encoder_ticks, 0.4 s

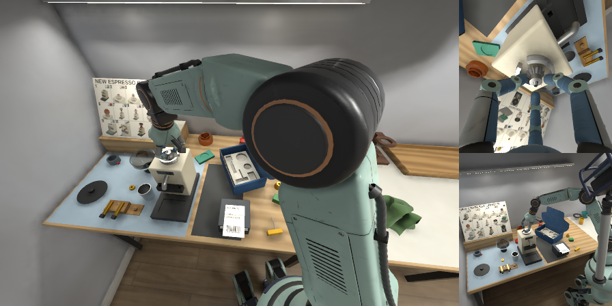R joints -30 18 83 -4 52 -60, 509 292 1055, 26 18 -95, -2 98 19, 32, tips 0 -24 147, 20 12 146, -21 12 147. Torso joints 214. Base. Camera 53 187 1462, 66 -20 -72, -29 -96 0
1711,2249,2996,2008,2637,1370,32,0,-24,147,20,12,146,-21,12,147,214,0,0,2048

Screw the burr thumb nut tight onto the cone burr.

1707,2236,2948,2009,2698,1370,33,0,-24,146,21,12,146,-22,13,147,214,0,0,2048
